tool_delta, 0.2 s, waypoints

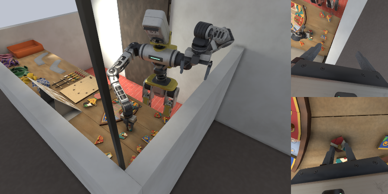R -128 927 728, 0 100 0, 89 0 -46, 32. L 235 421 654, 0 100 0, 87 0 -49, 110. Base. Camera 960, -1 66 75, 100 1 0

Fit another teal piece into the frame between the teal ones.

R500500505500500500500 L499500500 B500500500
